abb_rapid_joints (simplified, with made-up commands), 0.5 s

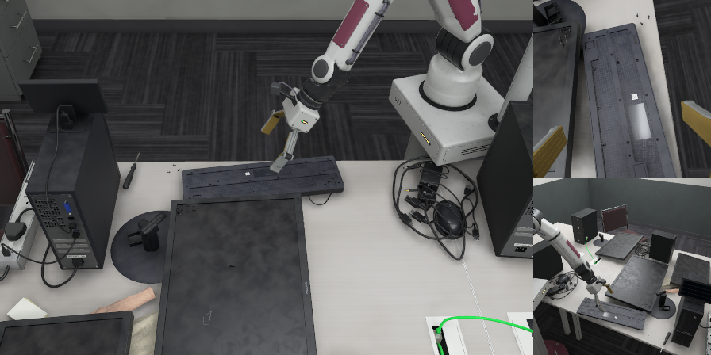R joints -11 31 119 84 -8 114, 597 76 121, 53 -4 -85, -15 -99 -5, 144. Camera 917 1057 1119, -21 -65 -73, -96 29 2
MoveAbsJ [-11.4,30.7,118.8,84.0,-8.1,114.4], v10, fine, tool0;
g_MoveTo 143.7;

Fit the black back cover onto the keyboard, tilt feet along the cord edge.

MoveAbsJ [-11.4,29.9,119.2,88.1,-8.1,110.4], v40, fine, tool0;
